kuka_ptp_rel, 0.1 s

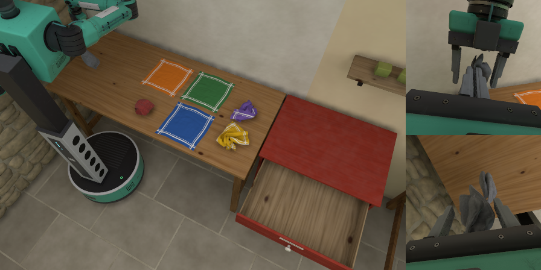R joints 77 11 -93 101 -107 78 -69, 485 96 1174, 5 16 -99, -34 -93 -17, 72. L joints -24 15 -22 132 -26 -16 18, 452 111 1206, 94 -34 1, -33 -92 -20, 3. Torso joints 937. Base. Camera -707 -1181 2385, 48 20 -85, 33 -94 -4

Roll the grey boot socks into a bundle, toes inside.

R: PTP_REL {A1 0.02, A2 -0.03, A3 0.03, A4 0.00, A5 0.16, A6 0.13, A7 0.02}
R: GRIP(58.0)
L: GRIP(0.2)
